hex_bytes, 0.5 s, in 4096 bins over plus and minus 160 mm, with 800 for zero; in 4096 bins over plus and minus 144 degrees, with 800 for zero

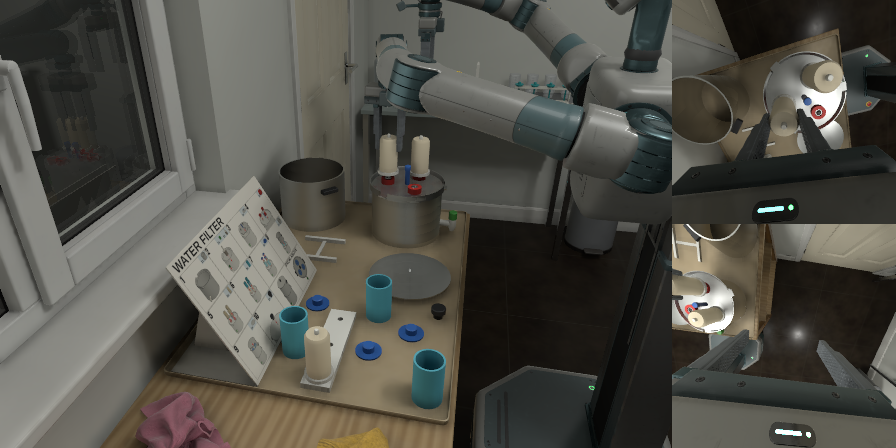R 268 386 1659, 0 100 0, 25 0 97, 128. L 131 519 1391, 0 100 0, 93 1 -38, 49. Base. Camera 790, -1 48 88, 100 3 0

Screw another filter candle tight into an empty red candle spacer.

8008008008008008000007FF8058717FE8008EDAE8800800800
